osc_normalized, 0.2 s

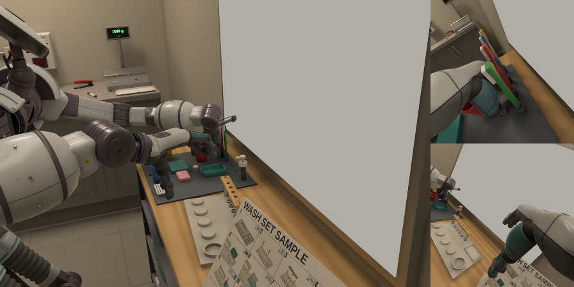R 568 -373 349, 39 25 -88, 75 46 47, 119, tips 21 -14 152, 30 130 154, 6 130 155. L 779 462 40, 11 1 -99, 14 -99 0, 23, tips 21 -28 153, 23 -87 154, 9 -54 93. Base. Camera 488 -1261 762, 16 92 -36, 98 -19 -5

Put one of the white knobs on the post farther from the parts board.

[0.000, 0.000, 0.000, 0.000, 0.000, 0.000, -1.00, 0.000, 0.000, 0.000, 0.000, 0.000, 0.000, 0.000, 0.000, 0.000, 0.002, 0.002, -0.048, 0.000, 0.000, 0.000, 0.61, 0.000, 0.000, 0.000, 0.000, 0.000, 0.000, 0.000, 0.000, 0.000, 0.000, 0.000, 0.000]
